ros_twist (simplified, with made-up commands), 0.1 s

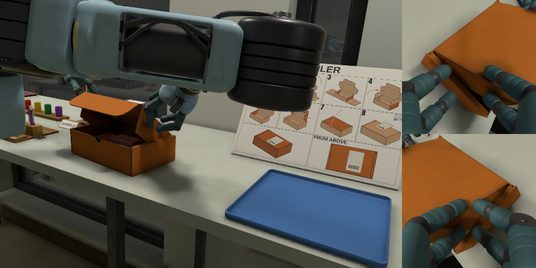R 430 -116 983, 12 69 -71, 59 -63 -51, 6, tips 19 -10 131, 19 12 132, -19 11 131, -19 -11 131. L 445 129 982, 4 -70 -71, -66 -55 51, 36, tips 19 25 131, 19 -28 132, -19 -23 132, -19 25 131. Base. Camera -158 -618 1174, 81 52 -27, 55 -83 5

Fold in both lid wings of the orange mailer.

right_twist: {linear: {x: 0.155, y: -0.074, z: 0.053}, angular: {x: -0.05, y: 0.32, z: -0.38}}
right_gripper: {position: 0.006}
right_thumb: {thumb_x: 0.000, thumb_y: 0.000, thumb_z: 0.000}
right_index: {index_x: 0.000, index_y: -0.025, index_z: -0.010}
right_middle: {middle_x: 0.000, middle_y: 0.000, middle_z: 0.000}
right_ring: {ring_x: 0.000, ring_y: 0.000, ring_z: 0.000}
left_twist: {linear: {x: 0.053, y: 0.090, z: 0.138}, angular: {x: 0.27, y: 0.65, z: 0.62}}
left_gripper: {position: 0.045}
left_thumb: {thumb_x: 0.000, thumb_y: 0.000, thumb_z: 0.000}
left_index: {index_x: 0.000, index_y: 0.022, index_z: 0.001}
left_middle: {middle_x: 0.000, middle_y: 0.000, middle_z: 0.000}
left_ring: {ring_x: 0.000, ring_y: 0.018, ring_z: -0.005}
cmd_vel: {linear: {x: 0.000, y: 0.000}, angular: {z: 0.00}}
